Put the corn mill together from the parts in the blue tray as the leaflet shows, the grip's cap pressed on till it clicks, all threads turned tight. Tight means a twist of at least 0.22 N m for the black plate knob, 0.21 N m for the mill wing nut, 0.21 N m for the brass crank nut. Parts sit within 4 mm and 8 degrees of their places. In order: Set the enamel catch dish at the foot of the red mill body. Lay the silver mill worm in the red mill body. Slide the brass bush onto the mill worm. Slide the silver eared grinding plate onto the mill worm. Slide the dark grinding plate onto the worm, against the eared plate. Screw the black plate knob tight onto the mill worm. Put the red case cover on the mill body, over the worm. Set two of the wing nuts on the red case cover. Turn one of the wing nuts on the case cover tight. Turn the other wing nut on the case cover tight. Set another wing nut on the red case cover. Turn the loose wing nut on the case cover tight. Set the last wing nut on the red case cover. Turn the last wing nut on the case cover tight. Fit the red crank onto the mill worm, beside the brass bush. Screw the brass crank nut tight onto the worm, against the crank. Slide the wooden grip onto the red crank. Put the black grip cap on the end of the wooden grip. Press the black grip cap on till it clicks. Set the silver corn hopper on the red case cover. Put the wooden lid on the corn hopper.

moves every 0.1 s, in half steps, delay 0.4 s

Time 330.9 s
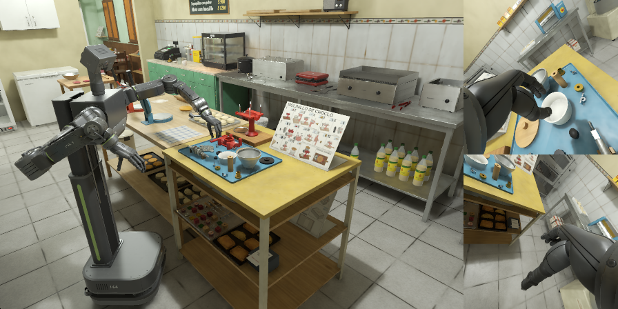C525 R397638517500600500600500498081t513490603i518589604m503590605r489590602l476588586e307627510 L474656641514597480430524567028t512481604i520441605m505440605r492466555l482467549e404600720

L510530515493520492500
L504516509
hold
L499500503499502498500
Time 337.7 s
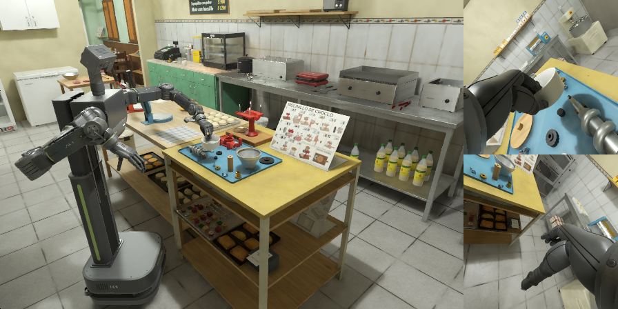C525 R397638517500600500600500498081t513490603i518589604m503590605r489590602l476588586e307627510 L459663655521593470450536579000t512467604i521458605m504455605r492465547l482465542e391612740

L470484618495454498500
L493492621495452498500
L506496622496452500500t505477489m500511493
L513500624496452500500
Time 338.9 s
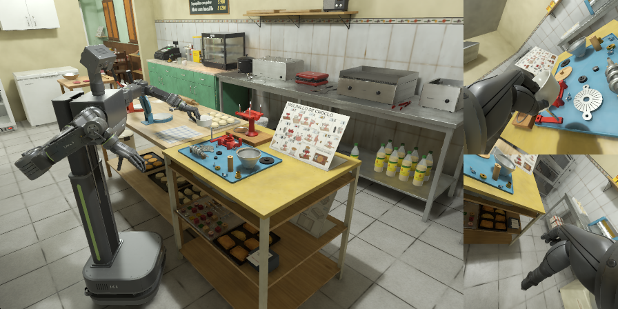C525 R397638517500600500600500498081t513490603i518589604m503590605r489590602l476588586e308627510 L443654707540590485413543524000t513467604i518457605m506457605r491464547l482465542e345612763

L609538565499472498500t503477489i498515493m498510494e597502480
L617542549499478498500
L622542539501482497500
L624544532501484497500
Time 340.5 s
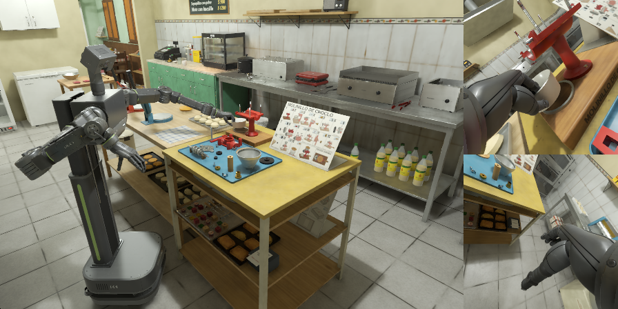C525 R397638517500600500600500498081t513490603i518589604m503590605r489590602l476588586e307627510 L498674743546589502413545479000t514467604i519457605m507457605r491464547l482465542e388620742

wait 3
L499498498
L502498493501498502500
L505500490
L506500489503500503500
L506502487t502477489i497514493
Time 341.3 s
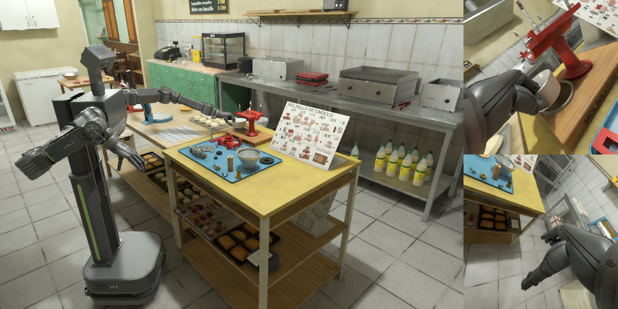C525 R397638517500600500600500498081t513490603i518589604m503590605r489590602l476588586e307627510 L498674742546589503413545479000t514467604i519457605m507457605r491464547l482465542e388620742

L506502487503500503500
L506502487
L504502488503500503500i496511495m497512493
L503504490
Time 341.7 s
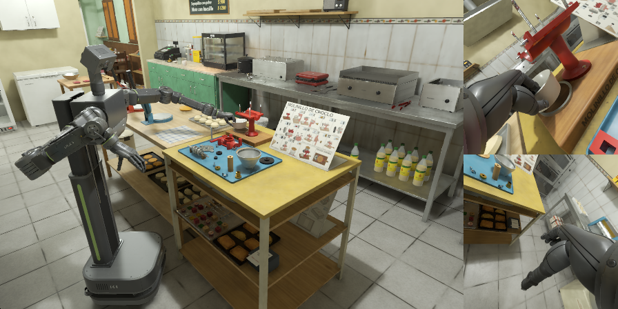C525 R397638517500600500600500498081t513490603i518589604m503590605r489590602l476588586e307627510 L499675741544590504413544479000t514467604i519457605m507457605r491464547l482465542e389620741

L500508496
L499512498i495509496m500512494
L498514501
L498514501
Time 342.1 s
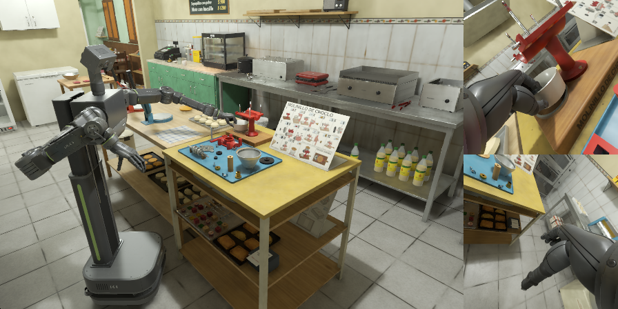C525 R397638517500600500600500498081t513490603i518589604m503590605r489590602l476588586e307627510 L500676739543590505412543479000t513467604i522459605m505455606r491464547l482465542e391620739

L498512501i495512494m500512493
L497512499
L497512499
L498498501i494509495
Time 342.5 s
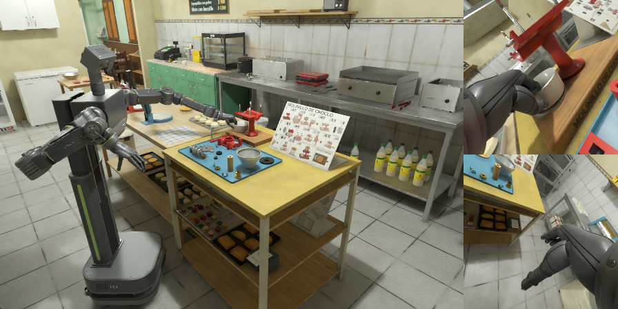C525 R397638517500600500600500498081t513490603i518589604m503590605r489590602l476588586e307627510 L501678739542590505412543480000t513467604i521458605m504455606r491464547l482465542e392621738

hold
L500498500i495512494
Lt504478490i497514493
Li498516492
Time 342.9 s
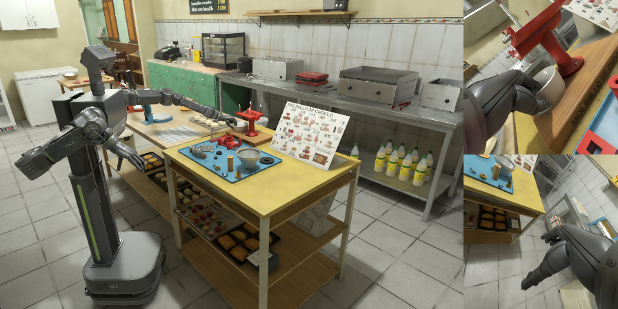C525 R397638517500600500600500498081t513490603i518589604m503590605r489590602l476588586e307627510 L501679739543590505412543479000t513467604i522459605m504455606r491464547l482465542e392622737

Li500518491m500510494
Li498517492
L497500499t503478490i497514493
L497504499
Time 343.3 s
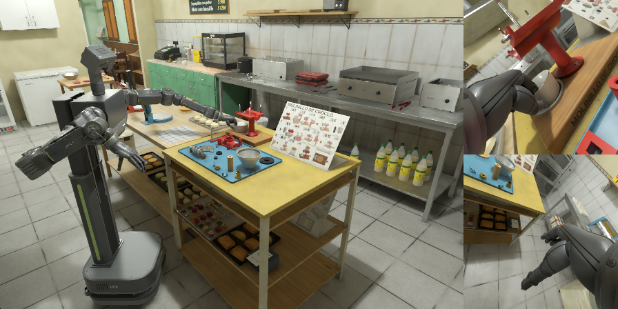C525 R397638517500600500600500498081t513490603i518589604m503590605r489590602l476588586e308627510 L501679739542590505412543480000t512466604i516456605m504457605r491464547l482465542e392622737

L496506500
L496510500i497515493
L496510501
L498498501
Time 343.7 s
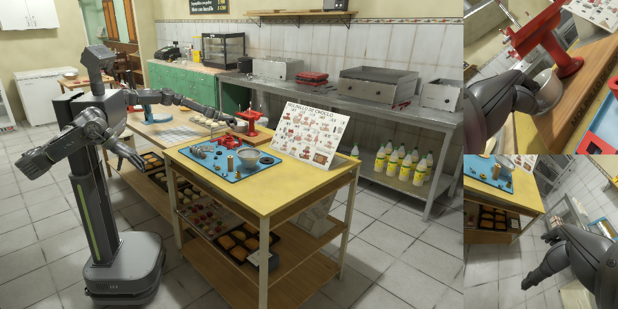C525 R397638517500600500600500498081t513490603i518589604m503590605r489590602l476588586e307627510 L501679738543590505412543480000t513467604i519457605m504457605r491464547l482465542e392622737

L500498500t502480490i495514493m500512493
hold
hold
Lt503478490m503509495
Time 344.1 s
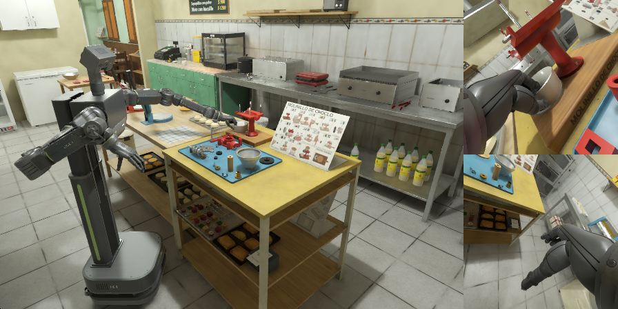C525 R397638517500600500600500498081t513490603i518589604m503590605r489590602l476588586e308627510 L500679739543590505412543479000t513466604i521457605m505455606r491464547l482465542e392623737

hold
hold
L498502505t502478490m500511494
L497504508
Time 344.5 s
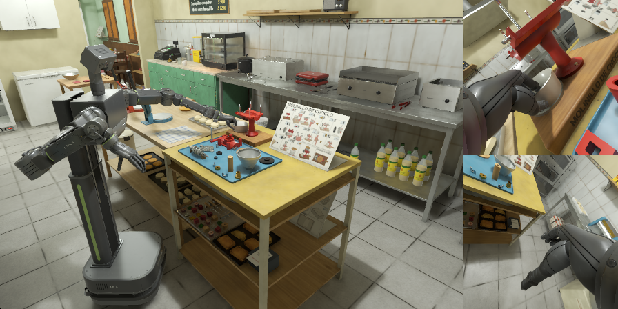C525 R397638517500600500600500498081t513490603i518589604m503590605r489590602l476588586e307627510 L501679738542590505412543480000t513467604i520458605m502457605r491464547l482465542e392622737

L497508508
L498512505
L499500503
L499498503
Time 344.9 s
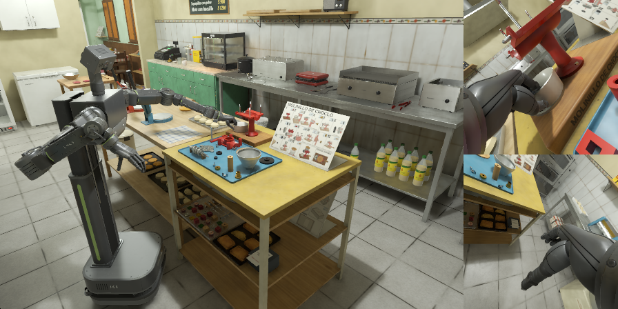C525 R397638517500600500600500498081t513490603i518589604m503590605r489590602l476588586e308627510 L501679739543590505412543480000t513467604i520458605m504456606r491464547l482465542e392622737

Lt501480491i496515492m500512493
hold
hold
hold
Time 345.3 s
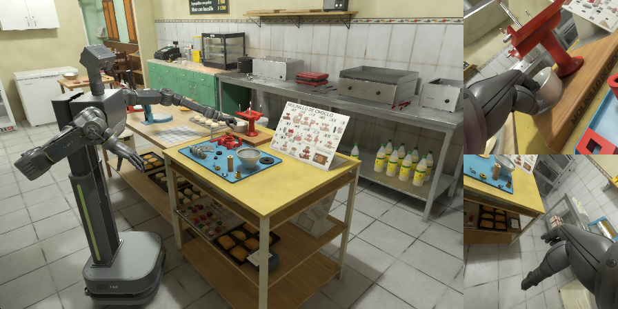C525 R397638516500600500600500498081t513490603i518589604m503590605r489590602l476588586e307627510 L500679739543590505412543480000t513466604i520457605m504456606r491464547l482465542e392623737

hold
L497502503
L497506503
L497508503503500501500
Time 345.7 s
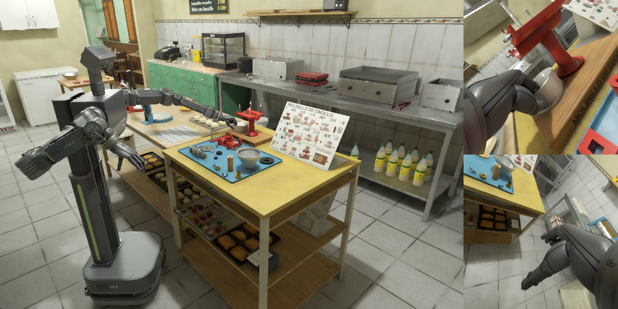C525 R397638517500600500600500498081t513490603i518589604m503590605r489590602l476588586e308627510 L501679739542590505412543480000t512467604i518457605m507456605r491464547l482465542e392622738

L497512503
L498498501500500500500
L499498503t503480491i497516492m497513492
hold
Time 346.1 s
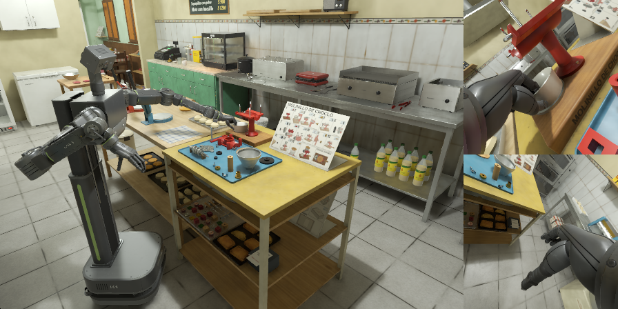C525 R397638517500600500600500498081t513490603i518589604m503590605r489590602l476588586e307627510 L500679739543590505412543480000t512466604i518457605m507456606r491464547l482465542e392623738

hold
Li496513493m500512493
L498500501
hold
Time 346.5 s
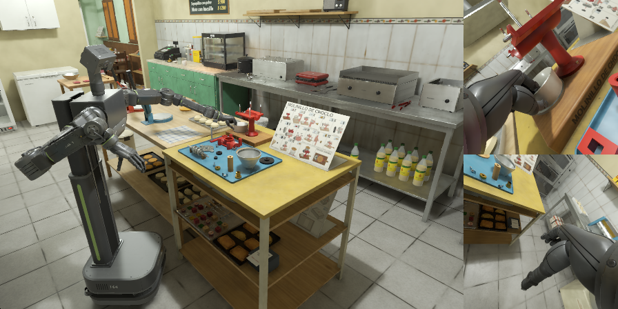C525 R397638517500600500600500498081t513490603i518589604m503590605r489590602l476588586e308627510 L501679739542590505412543480000t512467604i520458605m504456606r491464547l482465542e392622738

L498496501503500501500
L498492501
L499492503505500502500
L499492503507500502500
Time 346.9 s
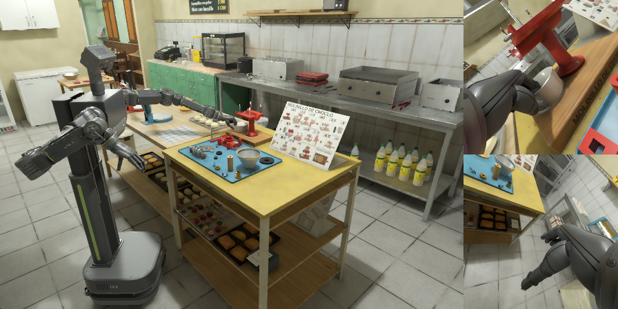C525 R397638517500600500600500498081t513490603i518589604m503590605r489590602l476588586e308627510 L501679739542590505412543480000t513467604i520458605m505456606r491464547l482465542e392622738

L499494503508500503500
L497494503508500503500
hold
L499496503505500502500
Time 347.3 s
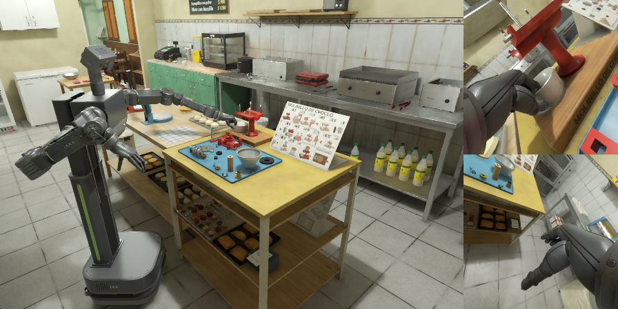C525 R397638517500600500600500498081t513490603i518589604m503590605r489590602l476588586e308627510 L501679740541591507411542481000t513467604i520458605m505456606r491464547l482465542e392622738

hold
hold
hold
hold
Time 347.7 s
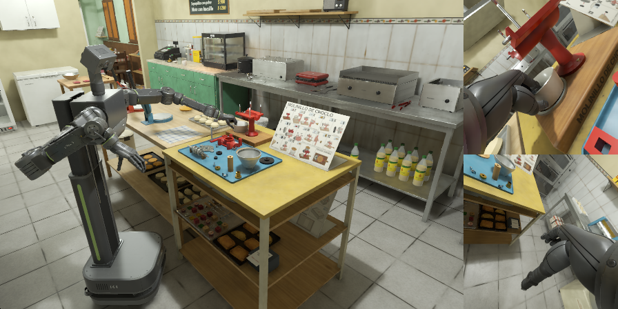C525 R397638517500600500600500498081t513490603i518589604m503590605r489590602l476588586e307627510 L501678740539591511410541482000t513467604i520458605m505456606r491464547l482465542e393620737

L496498501499500498500
L496498501499500496500
L497500503498500494500
L497500503497500493500
L497502503496500491500
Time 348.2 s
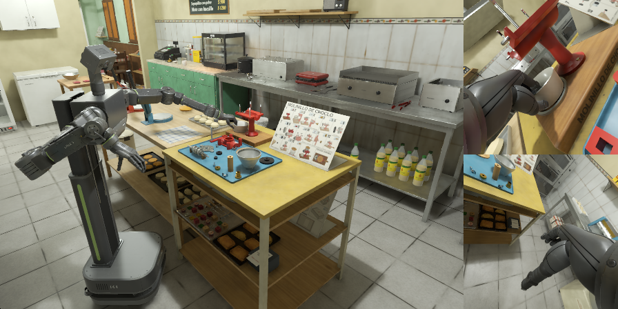C525 R397638517500600500600500498081t513490603i518589604m503590605r489590602l476588586e307627510 L501678740539591512410540483000t513467604i520458605m505456606r491464547l482465542e393620737

L497506503496500491500
L498510501
L498512501
L498512501
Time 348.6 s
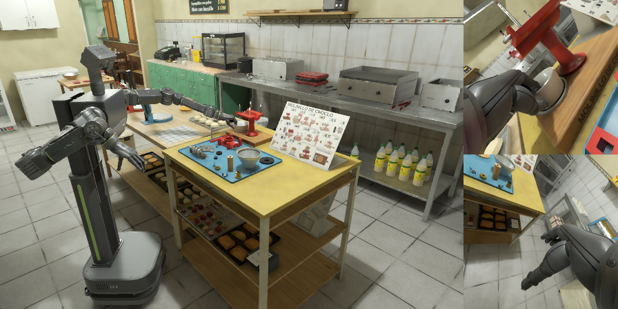C525 R397638517500600500600500498081t513490603i518589604m503590605r489590602l476588586e307627510 L501678741542590511411543482000t513467604i520458605m505456606r491464547l482465542e392621737

L498508501
hold
hold
hold
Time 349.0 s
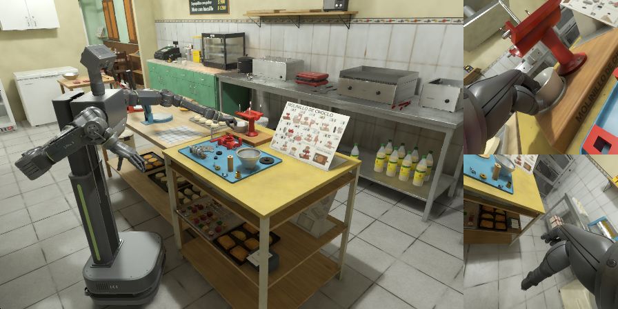C525 R397638517500600500600500498081t513490603i518589604m503590605r489590602l476588586e307627510 L501680741544589510413545481000t513467604i520458605m505456606r491464547l482465542e391624738

L498498501
Li495514493m499513492
hold
hold
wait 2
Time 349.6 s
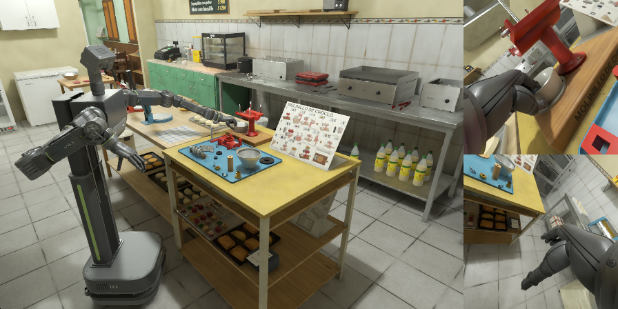C525 R397638517500600500600500498081t513490603i518589604m503590605r489590602l476588586e308627510 L501681741545589510413546481000t513467604i520458605m505456606r491464547l482465542e391625737

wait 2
Lt503481492
Lt502491497i497507497m500506497
Lt500501500i500499500m500499500
hold
Lt500502500i501499500m499499500
Lt500503500i500499499m500499499
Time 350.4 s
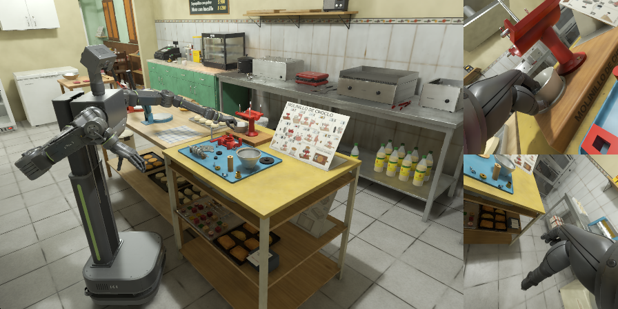C525 R397638517500600500600500498081t513490603i518589604m503590605r489590602l476588586e307627510 L501681741544589510413545481000t513467604i521458605m505456606r491464547l482465542e391625737

Lt500504500i500498499m500497499
Lt500512501i501489500m500489499r500500501l500501501
Lt500517501i500484500m500488499r500502505l500502504
Lt500519501i499489500m500492500r500501504
